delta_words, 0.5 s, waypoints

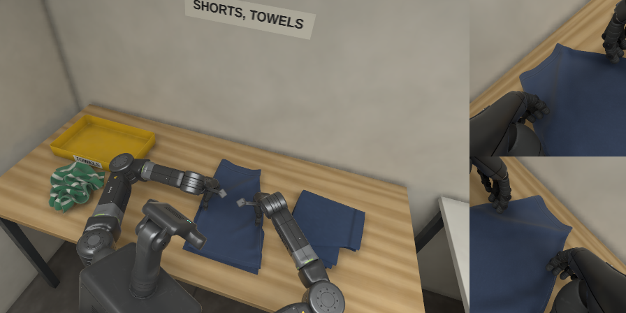R 157 956 691, -6 100 0, 1 0 100, 74, tips 15 2 124, 21 91 125, 4 92 125, -13 91 121, -28 94 108. L -22 956 749, 4 100 -2, -37 0 -93, 75, tips 15 -2 124, 21 -92 125, 4 -92 125, -13 -93 122, -27 -92 108. Base. Camera 1010, 5 69 72, 100 -8 0

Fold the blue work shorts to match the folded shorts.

R down 34 open 1t500500500i500500500m500500500r500499500l500500500 L left 4 down 35 away 1 close 1t500500500i500500500m500500500r500500500l500499500 B500500500
